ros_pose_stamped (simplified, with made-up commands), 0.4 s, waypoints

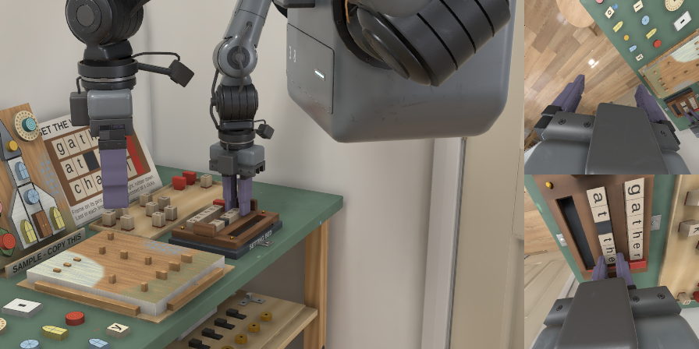R 87 -541 45, 0 0 -100, 79 -62 0, 20. L 317 -46 268, 0 0 -100, 0 -100 0, 94. Base. Camera 319 927 587, -18 -94 -31, -98 19 0
right_pose: {position: {x: 0.0873, y: -0.5411, z: 0.0454}, orientation: {x: 0.900, y: 0.436, z: -0.001, w: 0.000}}
right_gripper: {position: 0.0197}
left_pose: {position: {x: 0.3175, y: -0.0460, z: 0.2678}, orientation: {x: -1.000, y: 0.000, z: 0.000, w: 0.000}}
left_gripper: {position: 0.0940}
base: {forward: 0.0000, left: 0.0000, turn_left: 0.000}

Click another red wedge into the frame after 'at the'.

right_pose: {position: {x: 0.0873, y: -0.5412, z: 0.0489}, orientation: {x: 0.900, y: 0.436, z: -0.002, w: 0.000}}
right_gripper: {position: 0.0304}
base: {forward: -0.0001, left: 0.0001, turn_left: 0.000}
